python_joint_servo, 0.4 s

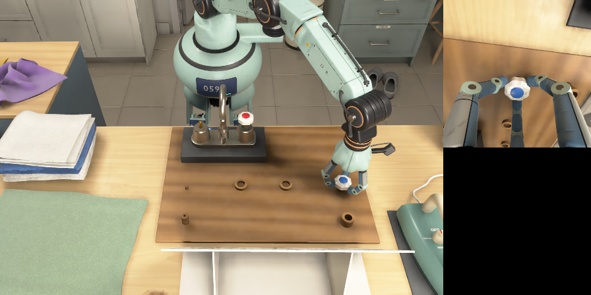R joints -31 57 50 -5 67 56, 558 347 899, -1 -1 -100, 92 -39 -1, 38, tips 0 -27 147, 23 14 146, -24 14 146. Torso joints 276. Base. Camera 1221 68 1738, -68 -3 -73, -2 100 -3
arm.servo_j([-0.544, 0.991, 0.876, -0.079, 1.177, 0.977])
arm.gripper.move(0.038)
arm.move_thumb(0.000, -0.027, 0.147)
arm.move_index(0.023, 0.014, 0.146)
arm.move_middle(-0.024, 0.014, 0.146)
torso.move(0.276)
base.move(0.000, 0.000, 0.000)

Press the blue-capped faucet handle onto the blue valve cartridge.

arm.servo_j([-0.548, 0.956, 0.861, -0.078, 1.227, 0.977])
arm.gripper.move(0.022)
arm.move_thumb(0.000, 0.003, 0.130)
arm.move_index(-0.012, -0.007, 0.121)
arm.move_middle(0.012, -0.007, 0.121)
